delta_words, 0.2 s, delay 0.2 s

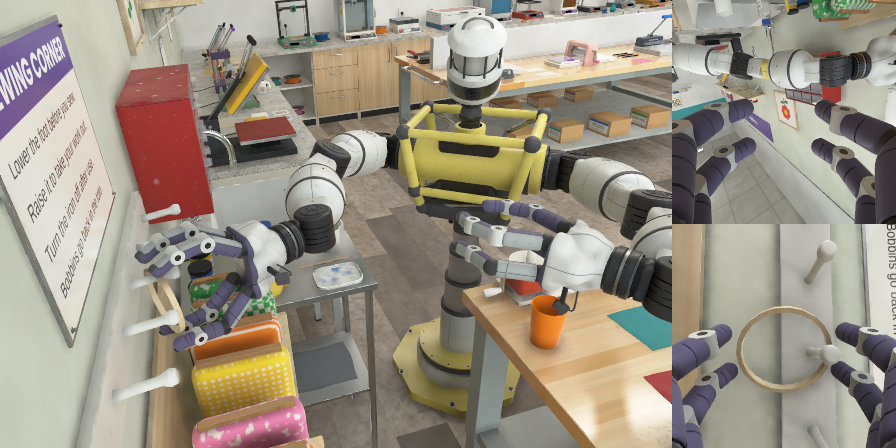R -334 523 689, -76 0 -65, 0 -100 0, 136, tips 30 -81 235, 29 81 235, -29 81 235, -29 -81 235. L 249 496 832, -75 0 66, -65 -17 -74, 79, tips 30 52 235, 29 -53 234, -29 -53 235, -29 53 235. Camera 1768, -3 49 87, 100 6 0

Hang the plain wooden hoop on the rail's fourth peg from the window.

R right 24 up 1 away 12 open 13t500491500i500509500m500509500r500491500 L right 0 close 1t500500500i500500500m500500499r500500500
